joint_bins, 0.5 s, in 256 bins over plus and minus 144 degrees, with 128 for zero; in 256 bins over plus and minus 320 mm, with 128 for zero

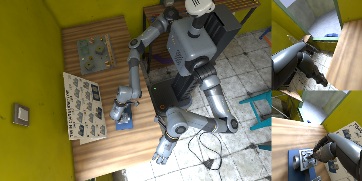R joints 78 -1 -62 64 45 -67 41, 589 265 124, -1 0 -100, 79 62 -1, 0, tips 17 39 123, 24 56 125, 6 45 63, -14 43 57. L joints -15 71 34 130 51 -103 65, 423 510 239, 1 0 -100, -64 -77 0, 96, tips 17 13 122, 29 -106 123, 6 -107 125, -18 -107 121. Torso joints 606. Base. Camera 523 502 1064, -8 -38 -92, -96 29 -3

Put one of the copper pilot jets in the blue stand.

128 128 128 128 129 128 127 1 128 128 128 128 128 128 128 128 128 128 128 128 128 128 128 128 128 128 128 255 128 128 128 128 128 128 128 128 128 128 128 128 128 128 128 128
